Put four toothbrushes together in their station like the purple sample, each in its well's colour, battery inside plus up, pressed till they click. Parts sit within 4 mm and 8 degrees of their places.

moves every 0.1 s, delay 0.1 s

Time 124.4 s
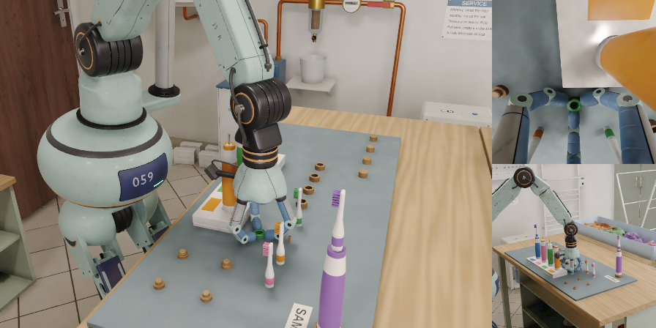C526 R507620424500600500578500563018t500483633i515509633m485508633e471490465

R500479500t500504497i493496495m507496495
R499466500t500509493i486492489m514492489
R499455501t500514490i481490485m518490485
R496450502i483490486
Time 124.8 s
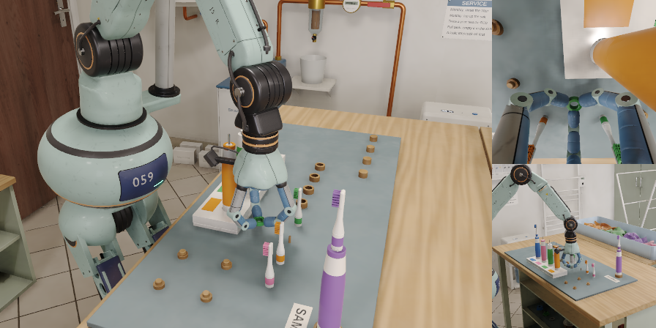C526 R506606424500600500578500563016t500484632i514508631m486507632e465482470

R493449503t500512492
R489450505
R485452507
R480454509
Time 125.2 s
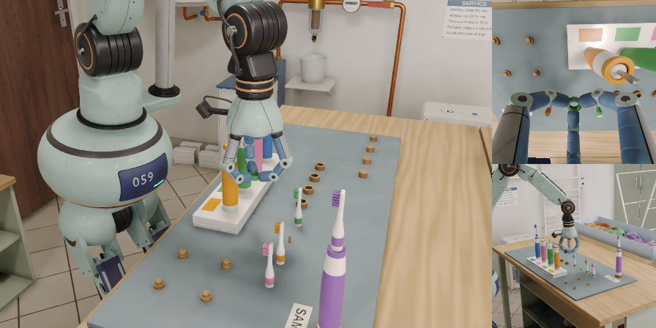C526 R503586425500600500578500563016t500484632i514508631m486507632e455472481

R476456510
R472460513
R468462515501499500500
R468464517
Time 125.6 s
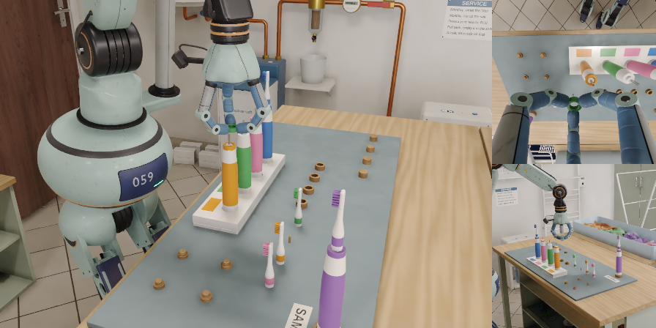C526 R490566432501600500577500563016t500484632i514508631m486507632e442464494

R470463520
R481463524
R495464527
R513469527
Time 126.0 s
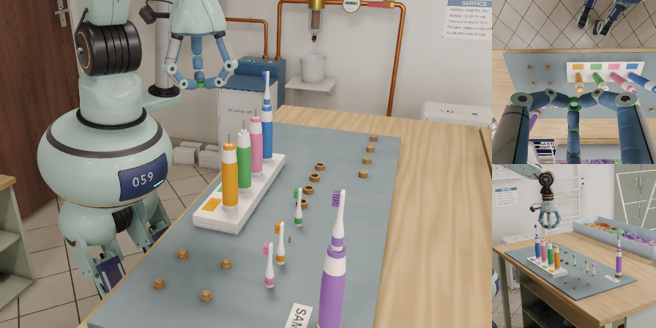C526 R481549442501600500577500563016t500484632i514508631m486507632e431460508

R529476527
R535493523
R533510519
R525528514
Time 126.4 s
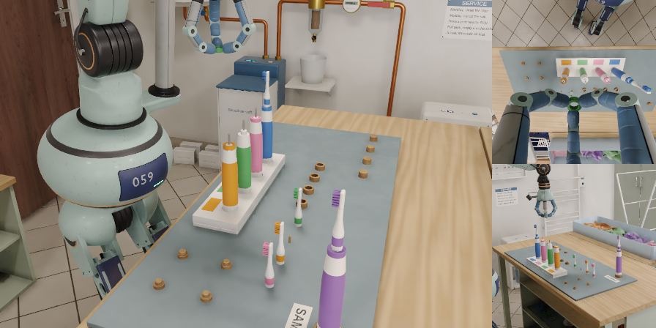C526 R493544451500600500577500563016t500484632i514508631m486507632e431460508

R518542510500499500500
R511550506
R505550503
R501543501
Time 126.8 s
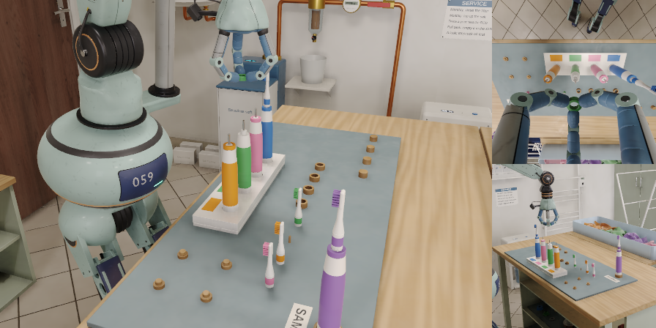C526 R500563455499600500577501564016t500484632i514508631m486507632e439462502

R500533500
R500518500
hold
hold
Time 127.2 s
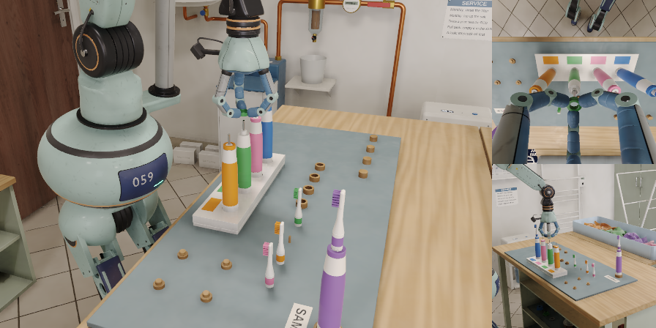C526 R500574455499600500577501564016t500484632i514508631m486507632e443463499

hold
R500506500
R500511500501500500500
R501513500
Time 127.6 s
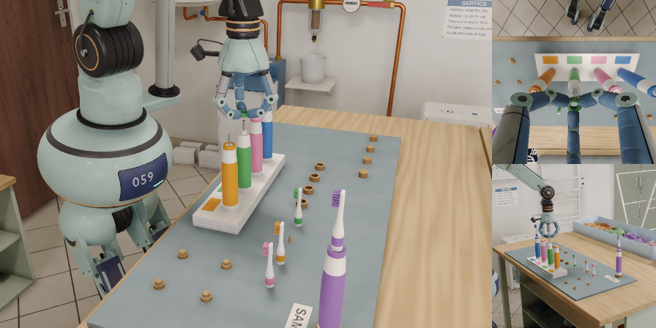C526 R500577455500600500577500564016t500484632i514508631m486507632e444463498

R500514500
R500511500
R500506500
R500505500
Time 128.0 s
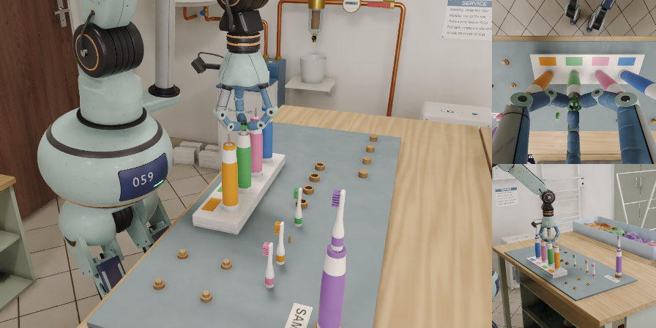C526 R500581455499600501577500564016t500484632i514508631m486507632e446464496

R500505500
R500505500
R500504500i483490487m519492486
hold
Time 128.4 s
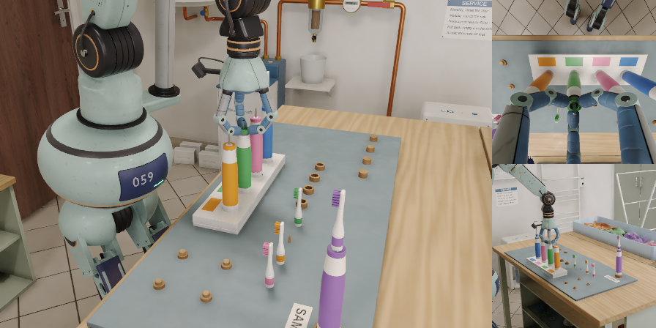C526 R500583455500600501577500564016t500484632i514508631m486507632e447465495

R500501500
hold
hold
R500499500t500509494i487492490m514494489
Rt500503498i495497497m505498497
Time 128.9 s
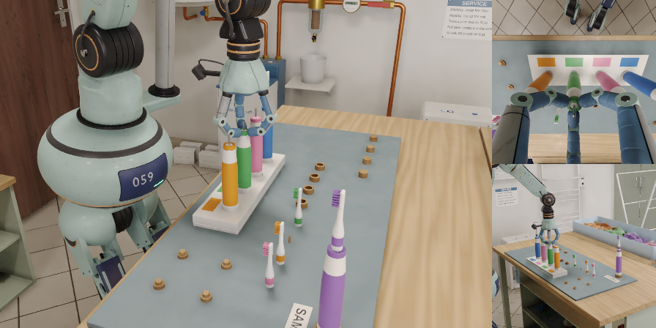C526 R500584455500600501577500564016t500484632i514508632m486507632e447465495

R500499500t500499500i501500500m499500500
R500496500t500497500i503502500m497502500
R500486500t500495500i504503500m496503500
R501476499t500498500i501501500m498502500
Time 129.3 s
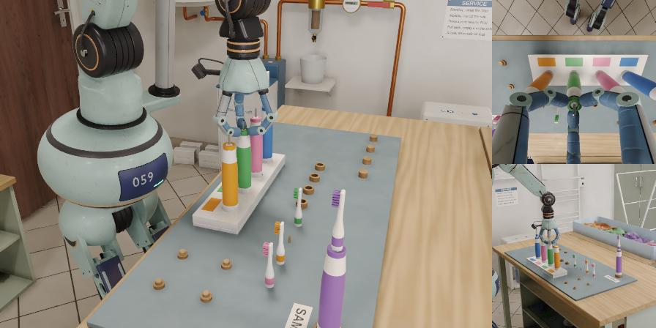C526 R500581455500600501577500564022t500481632i517510632m484509632e446464497

R507477494t500497500i503501500m497502500
R515485487
R525500477t500498501i502501501
R533512470m499501501
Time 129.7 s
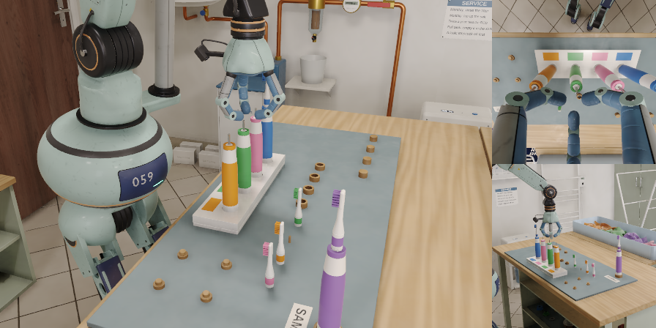C526 R504574451500600500577500564027t500478632i519511632m481511632e448465494

R535521469
R534527470
R530533474
R525538478499500499500
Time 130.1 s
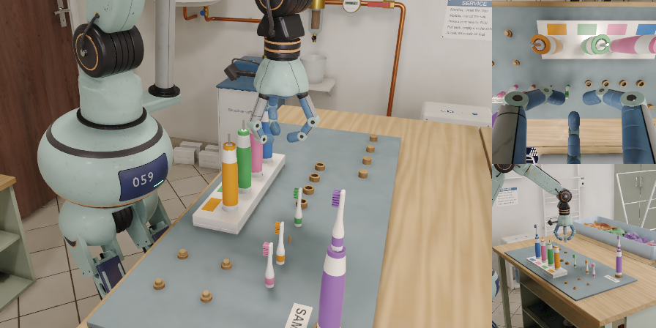C526 R520586437499600501577500564029t500477633i520511633m480511633e464476481

R517537486
R509531493
R503518498
hold
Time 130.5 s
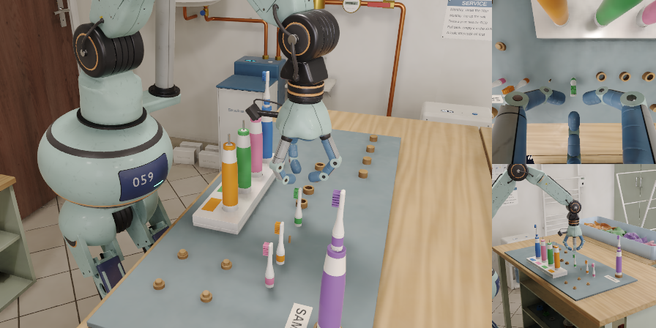C526 R525598432499600501577500564029t500477633i520511633m480511633e472483475

hold
hold
R500511500
R500523500
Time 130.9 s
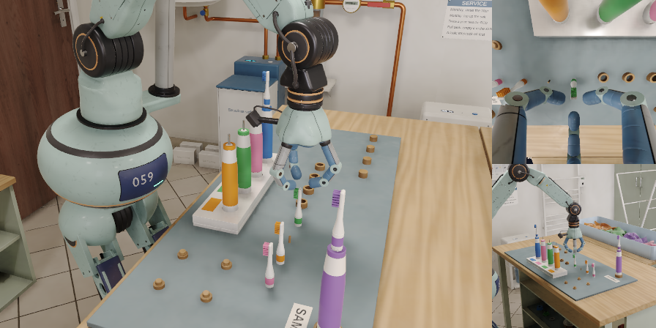C526 R525599432500600500577500564029t500477633i520511633m480511633e472484475

R500532499
R500534500
R500529500
R500521500t500506500i495498500m505497500
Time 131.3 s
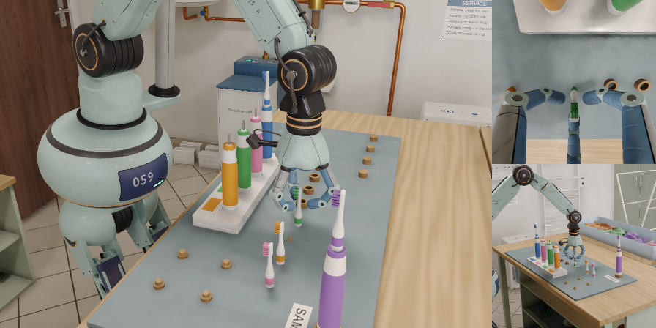C526 R525613432499600501577500564029t500477633i520511633m480511633e477490471

R500513500
R500506500i495497500m505497500
R500503500t500504500i495497500m505497500
Rt500504500i496497500m505497500
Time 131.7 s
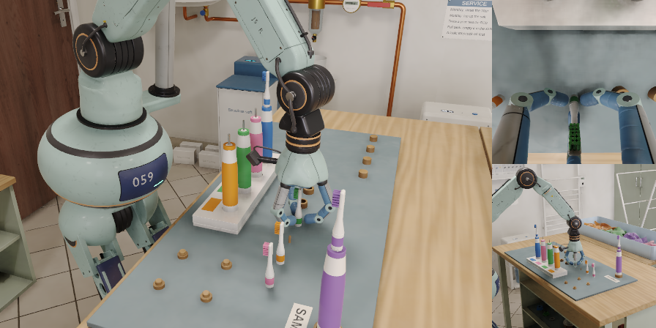C526 R525618432500600500577500564017t500484633i514508633m486508633e479492470

R500501500t500504500i495497500m505497500
R500499500t500505500i495497500m505497500
R500492500t500500499i499499499m501499499
R499483501t500505495i492495493m508496493
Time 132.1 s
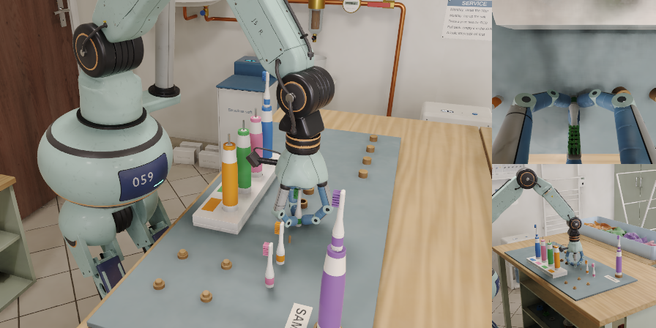C526 R525617432500600500577500564010t500487634i511507634m489506634e478492470

R497473503t500510491i485492486m515492486
R494464506t500514490i482490483m518490483
R488459510t500513491i482490485m517490485
R483455515
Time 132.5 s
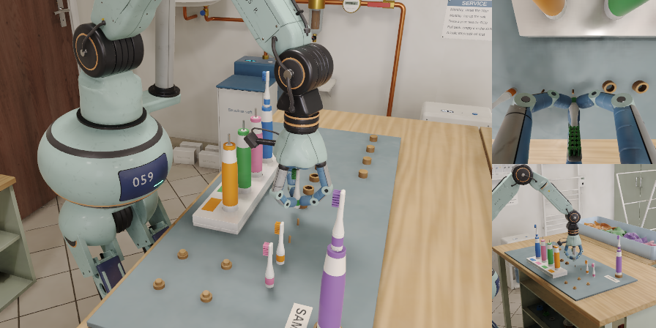C526 R522602435500600500577500564008t500488632i511506632m490506632e471482476

R479456519
R477458521
R474460522500499501500
R473463523
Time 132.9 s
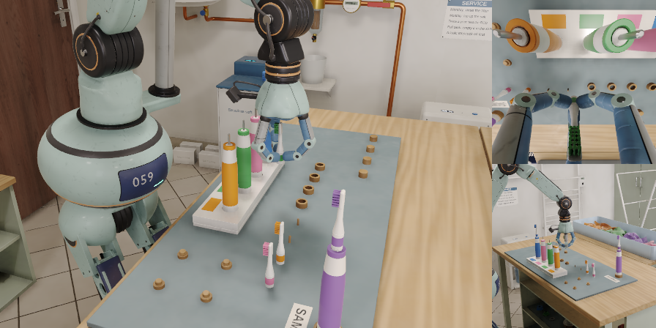C526 R512583444500600499576500565008t500488632i511506632m490506632e456470488

R473466524
R474470523
R479483519
R485496513
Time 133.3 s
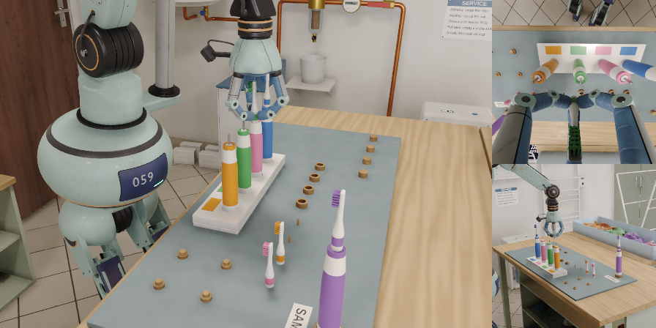C526 R503571453500600499576500565008t500488632i510506632m490505632e442463499

R493501506
hold
R500500500
hold
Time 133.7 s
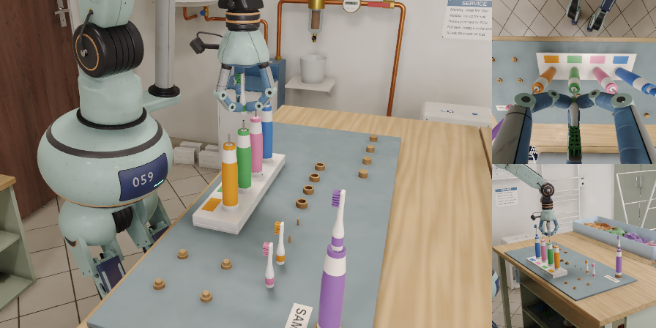C526 R500571455500600500576501565008t500488632i510506632m490505632e441463500

R500501500
R501504500502503502500
R501507499503506503500
R501507499
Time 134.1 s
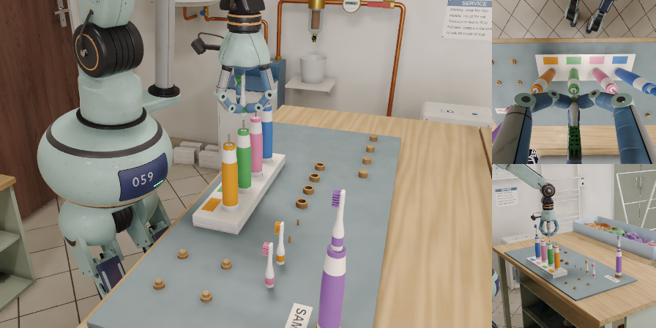C526 R500573455497600503579501561008t500488632i510506632m490505632e443463498

R500505500500501501500
R500505501
R500506500
R500509500
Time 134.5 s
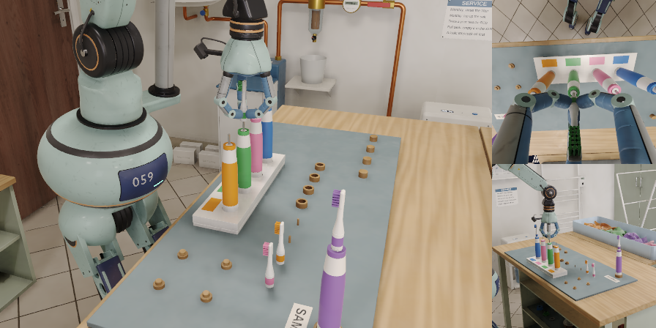C526 R500575455496600502580502561008t500488632i510506632m490505632e445464497

R500512500
R500514500
R500513500
R500511500
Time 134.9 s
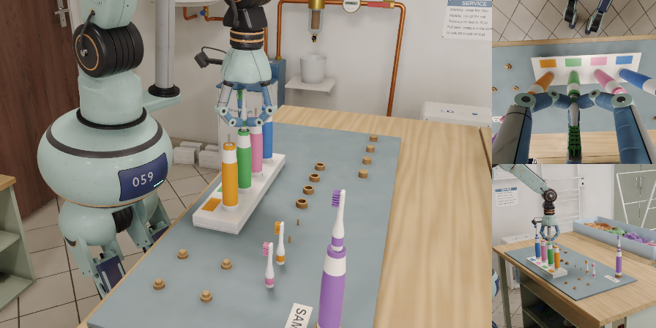C526 R500580455496600502579502561008t500488631i511506632m490506631e447465496

hold
R500500500
R499494500
R500494500
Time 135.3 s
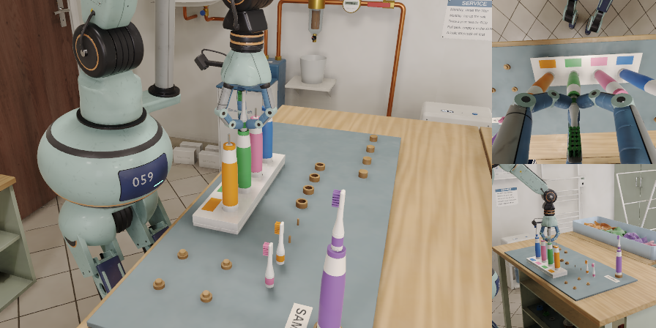C526 R500579455496600502579502561007t500488631i511506632m490505632e446465496

R500496500
hold
hold
R500503500
R500506500t500510494i486492489m514492489
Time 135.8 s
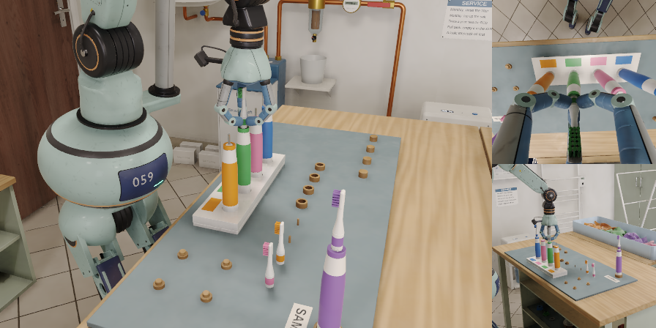C526 R500578455496600502579502561008t500488632i511506632m490505632e446464496

Rt500503498i495497497m505497497
R500500500t500499500i501500500m499500500
R500499500t500497500i503502500m497502500
R500496500t500495500i504503500m496503500
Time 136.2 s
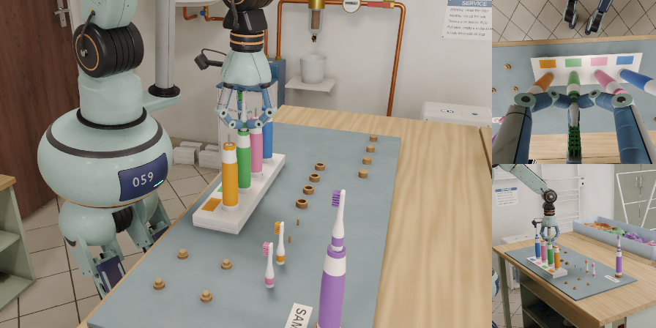C526 R500579455496600502579502561011t500486632i512507633m489506632e447465496

R500485500t500489502i509505500m490506500
R500472500t500492500i507504500m492505500
R500460500t500495500m494503501
R500452499m498501501
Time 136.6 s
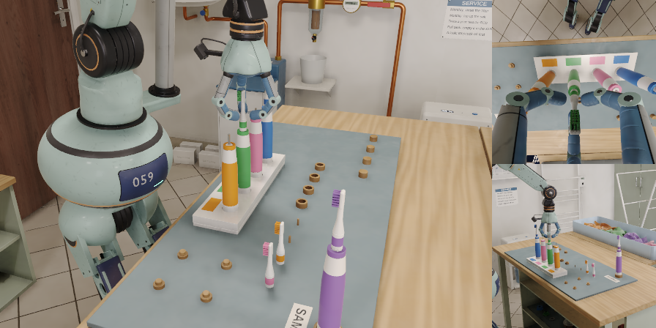C526 R500568455497600502580502561029t500477632i519512632m481511632e441463500

R502452494500501500500
R504458488
R507476478
R509494468500500500500
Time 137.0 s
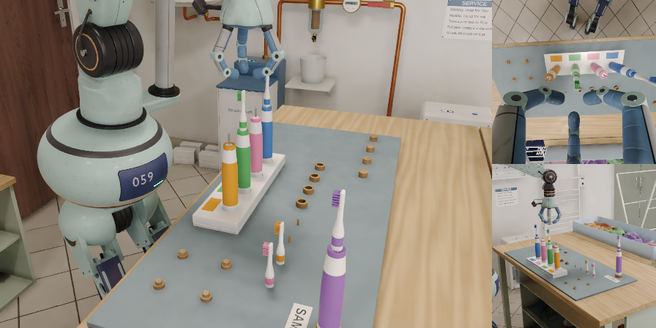C526 R501551451497600502580501560030t500476632i520512633m480511633e439462501

R512513461500501499500
R513526458
R512532460
R512535461
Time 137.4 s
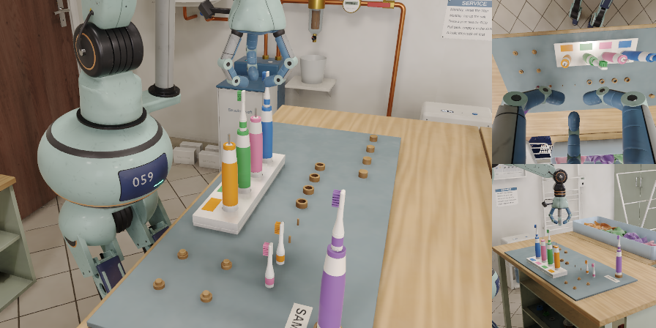C526 R507560432498600503581500559030t500476632i520512633m480511633e450467489

R511536462498501499500
R511538462
R511539464
R510540467499501499500
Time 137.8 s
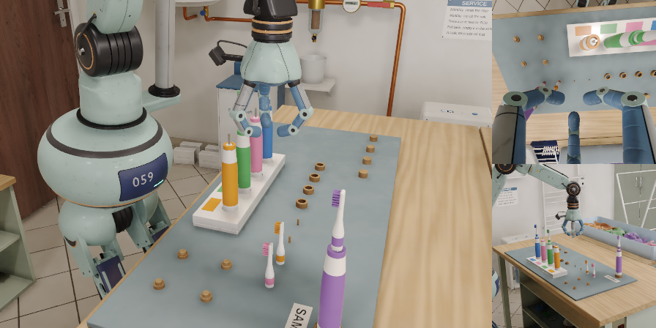C526 R511576416498600502581500559030t500476632i520512633m480511633e461477475

R509543470
R508545474498501499500
R505540482
R503532490
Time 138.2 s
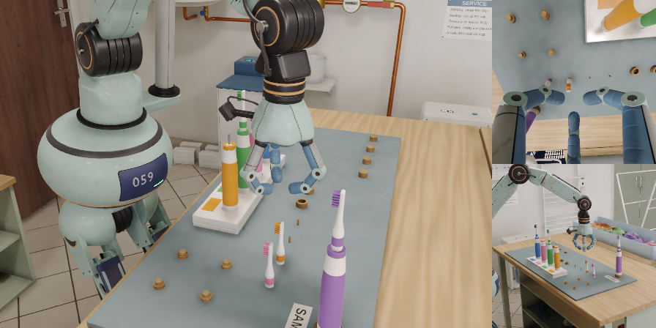C526 R515594405499600501582500558030t500476632i520512633m480511633e468488464

R501519496499500499500
hold
hold
hold
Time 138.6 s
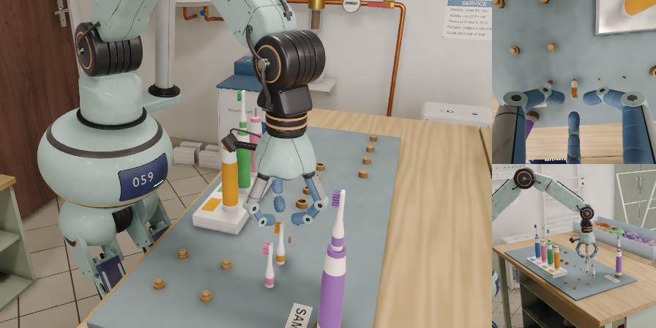C526 R515599404499600500582500558030t500476632i520512633m480511633e469491462

R500511501
R500523501
R501531500
R501534500
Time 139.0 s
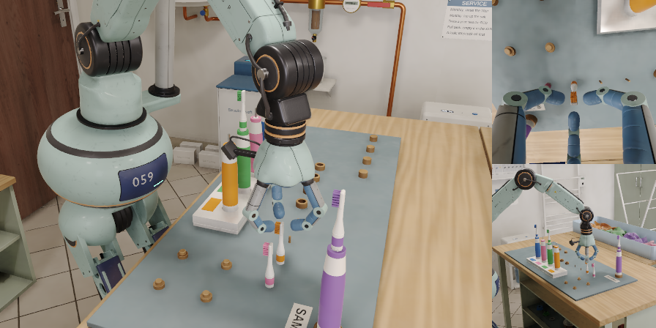C526 R515607404499600500582500558030t500476632i520512633m480511633e471494459

R500530500
R499522500t500506500i496497500m505497500
R500513500
R500506501i496497500m505497500
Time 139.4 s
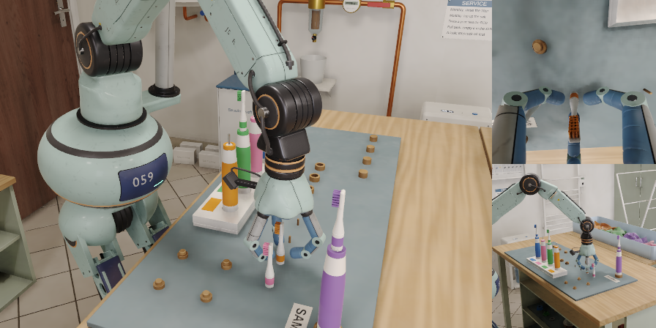C526 R515617404499600500582500558026t500479632i518511633m482510633e473499457

R500502501t500503500i496498500m505497500
R500501500t500503500i496498500m505497500
R500501500t500503500i496498500m505497500
R500500500t500504500i496497500m505497499
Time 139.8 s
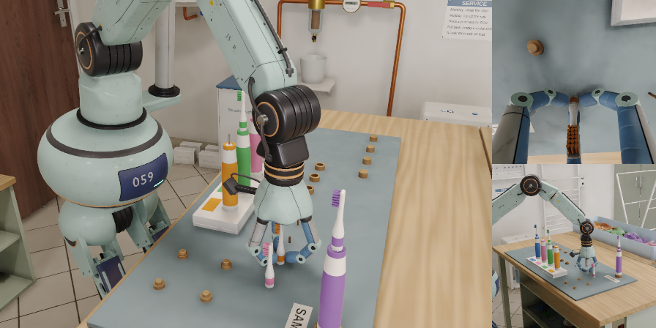C526 R515618404500600500582500558013t500484632i513508633m488507633e473500456

R500493500t500504500i496497500m505497499
R500485500t500499500i495497500m500500499
R499475501t500504496i493496494m507496494
R497469504500501500500t500509493i488494489m513493489
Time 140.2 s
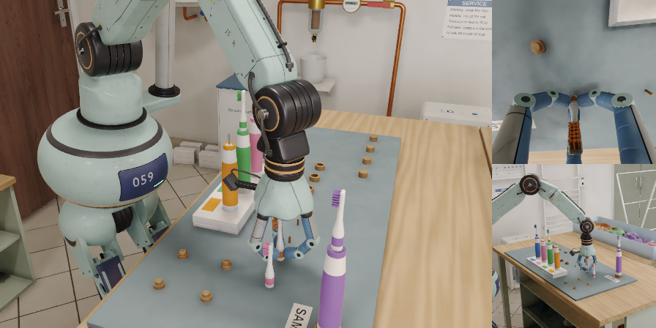C526 R515614404500600500582500558010t500485633i511506634m489506633e472496458

R494462509t500511493i488493489m514492489
R491458514t500509494i489494491
R487458520t500510494i488493490m514492489
R484461524501501500500t500511493i486492488m516491487
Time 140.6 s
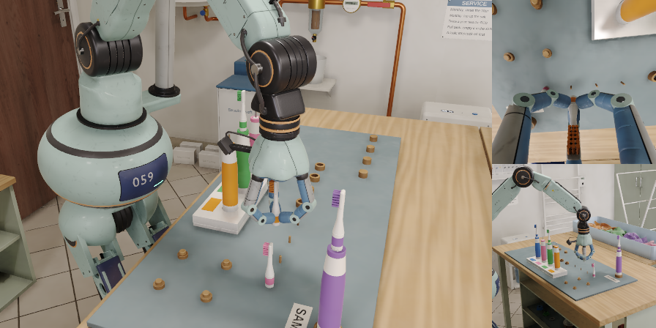C526 R512596409500600499582500557008t500486632i510506632m490505632e465484467

R482463527t500513491i484491486m517490485
R481466529m518490484
R480470531500501501500
R480471532
